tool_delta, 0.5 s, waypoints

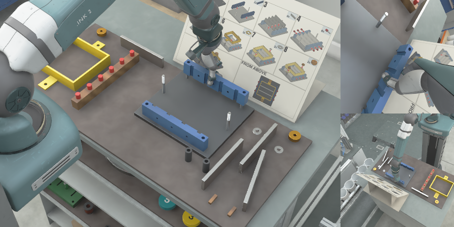R 142 1005 1046, 55 79 -28, -37 53 76, 0, tips 53 51 113, 21 45 116, 6 40 64. Base. Camera 1079, 0 74 67, 100 0 0

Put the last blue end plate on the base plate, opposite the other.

R504503500t471515498i497484487m500499500 B500500500
